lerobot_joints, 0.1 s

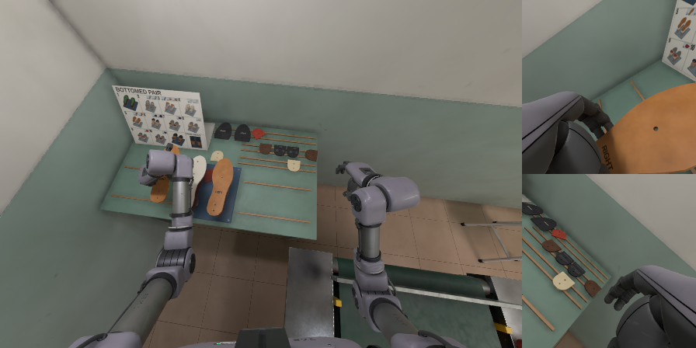R joints 1 16 134 13 -97 11, 430 -311 1057, 0 0 -100, 100 0 0, 71, tips 15 4 125, 24 89 125, 5 89 125, -11 40 66, -27 38 59. L joints 20 4 86 -33 -98 79, 512 405 971, 6 -1 -100, -6 -100 0, 58, tips 15 -10 125, 24 -85 125, 5 -83 125, -12 -43 56, -28 -40 51. Torso joints 563. Base. Camera 218 -3 1652, 39 -2 -92, -4 -100 0
{"right_j1.pos": 1.0, "right_j2.pos": 15.9, "right_j3.pos": 134.1, "right_j4.pos": 13.0, "right_j5.pos": -96.8, "right_j6.pos": 11.2, "right_grip.pos": 73, "right_thumb_x.pos": 14.8, "right_thumb_y.pos": 3.9, "right_thumb_z.pos": 124.7, "right_index_x.pos": 24.4, "right_index_y.pos": 89.5, "right_index_z.pos": 125.5, "right_middle_x.pos": 5.0, "right_middle_y.pos": 89.4, "right_middle_z.pos": 125.1, "right_ring_x.pos": -11.3, "right_ring_y.pos": 40.2, "right_ring_z.pos": 65.9, "right_little_x.pos": -27.1, "right_little_y.pos": 37.6, "right_little_z.pos": 59.2, "left_j1.pos": 19.9, "left_j2.pos": 4.5, "left_j3.pos": 86.2, "left_j4.pos": -32.6, "left_j5.pos": -97.8, "left_j6.pos": 79.5, "left_grip.pos": 61, "left_thumb_x.pos": 15.0, "left_thumb_y.pos": -10.2, "left_thumb_z.pos": 124.5, "left_index_x.pos": 23.9, "left_index_y.pos": -84.7, "left_index_z.pos": 125.3, "left_middle_x.pos": 5.0, "left_middle_y.pos": -82.5, "left_middle_z.pos": 124.9, "left_ring_x.pos": -11.8, "left_ring_y.pos": -43.2, "left_ring_z.pos": 55.5, "left_little_x.pos": -27.8, "left_little_y.pos": -40.2, "left_little_z.pos": 50.6, "t1.pos": 562.7, "forward.pos": 0.0, "left.pos": 0.0, "turn_left.pos": 0.0}

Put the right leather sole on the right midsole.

{"right_j1.pos": 1.2, "right_j2.pos": 15.2, "right_j3.pos": 134.0, "right_j4.pos": 12.6, "right_j5.pos": -97.0, "right_j6.pos": 10.8, "right_grip.pos": 73, "right_thumb_x.pos": 14.7, "right_thumb_y.pos": 3.4, "right_thumb_z.pos": 124.7, "right_index_x.pos": 24.6, "right_index_y.pos": 89.3, "right_index_z.pos": 125.5, "right_middle_x.pos": 5.0, "right_middle_y.pos": 89.6, "right_middle_z.pos": 125.2, "right_ring_x.pos": -11.4, "right_ring_y.pos": 40.0, "right_ring_z.pos": 65.8, "right_little_x.pos": -27.1, "right_little_y.pos": 37.8, "right_little_z.pos": 59.1, "left_j1.pos": 19.9, "left_j2.pos": 4.7, "left_j3.pos": 86.3, "left_j4.pos": -32.4, "left_j5.pos": -97.8, "left_j6.pos": 79.5, "left_grip.pos": 45, "left_thumb_x.pos": 19.9, "left_thumb_y.pos": -53.5, "left_thumb_z.pos": 112.4, "left_index_x.pos": 21.9, "left_index_y.pos": -59.7, "left_index_z.pos": 121.3, "left_middle_x.pos": 5.0, "left_middle_y.pos": -61.1, "left_middle_z.pos": 119.2, "left_ring_x.pos": -11.6, "left_ring_y.pos": -43.3, "left_ring_z.pos": 55.5, "left_little_x.pos": -27.3, "left_little_y.pos": -39.5, "left_little_z.pos": 51.2, "t1.pos": 562.7, "forward.pos": -21.4, "left.pos": -40.6, "turn_left.pos": -1.2}
